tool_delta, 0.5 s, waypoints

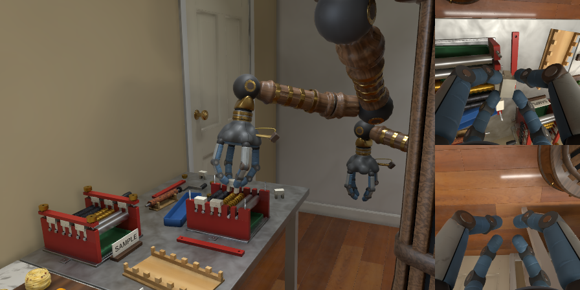R 586 584 1460, 0 100 0, -96 0 -26, 31, tips 0 -25 178, 26 0 179, 0 26 178, -26 0 179. L 36 360 1045, -17 95 -24, 32 -18 -93, 39, tips 0 29 179, 25 0 177, 0 -29 179, -24 0 176. Base. Camera 1309, -1 23 97, 100 3 0

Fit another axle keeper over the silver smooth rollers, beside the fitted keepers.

R500500500500500500500t500500500i500500500m500500500r500500500 L509493535500500500485t500497499i499500500m500506498r501499499
